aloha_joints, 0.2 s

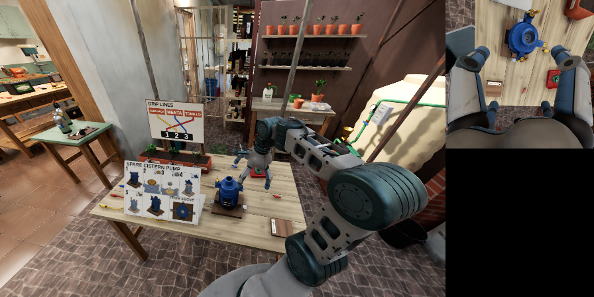R joints 76 -75 -9 110 -7 67 68, 438 -148 297, 22 4 -97, 45 -89 6, 155, tips 0 -86 158, 88 0 158, 0 87 158, -88 0 158. Torso joints 573. Base. Camera 23 134 781, 77 -27 -58, -33 -94 0
[1.330, -1.306, -0.158, 1.914, -0.121, 1.164, 1.193, 0.96, 0.000, -0.086, 0.158, 0.088, 0.000, 0.158, 0.000, 0.087, 0.158, -0.088, 0.000, 0.158, 0.573, 0.000, 0.000, 0.000]

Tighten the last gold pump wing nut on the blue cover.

[1.459, -1.303, -0.292, 1.992, -0.271, 1.104, 1.208, 1.00, 0.000, -0.094, 0.157, 0.094, 0.000, 0.157, 0.000, 0.094, 0.157, -0.093, 0.000, 0.158, 0.572, 0.000, 0.000, 0.000]
